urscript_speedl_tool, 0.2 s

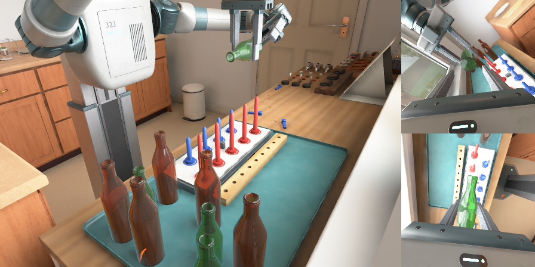R 118 170 791, 0 100 0, -80 -1 59, 52. L 173 163 855, -41 24 -88, -61 64 46, 88. Base. Camera 498, -2 47 88, 100 5 0

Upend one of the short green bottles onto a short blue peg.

speedl(in_tool([0.000, 0.000, 0.000, 0.00, 0.00, 0.00]), a=5) # right
rq_move(171) # right
speedl(in_tool([0.032, 0.003, 0.087, 0.02, -0.01, -0.01]), a=5) # left
rq_move(80) # left
set_base([0.000, 0.000, 0.00])
